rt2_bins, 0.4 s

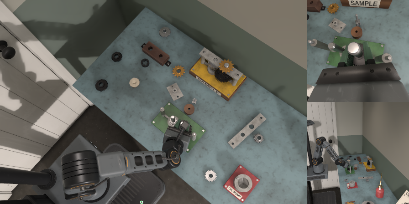R 482 -158 78, 78 26 -57, 33 -94 2, 28. Base. Camera 286 -322 1251, 16 26 -95, 65 -76 -10

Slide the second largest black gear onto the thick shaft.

0 128 128 129 128 128 128 138 128 128 128
